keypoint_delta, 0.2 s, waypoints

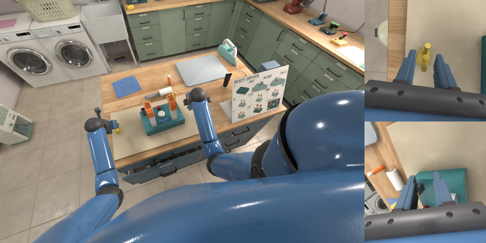R 41 673 546, -14 87 48, 21 50 -84, 31. L -421 734 423, -11 87 49, 97 0 22, 35. Base. Camera 1710, 0 85 53, 100 0 0

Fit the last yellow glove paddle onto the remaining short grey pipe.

R500500500 L499524506500499500500499500
